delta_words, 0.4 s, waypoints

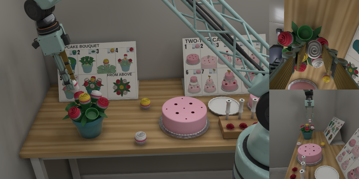R -324 679 1184, 17 99 0, -2 0 100, 45. Base. Camera 930, -4 53 85, 100 7 0

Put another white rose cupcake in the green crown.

R left 36 down 47 near 36 cw 2 tipright 3 close 1
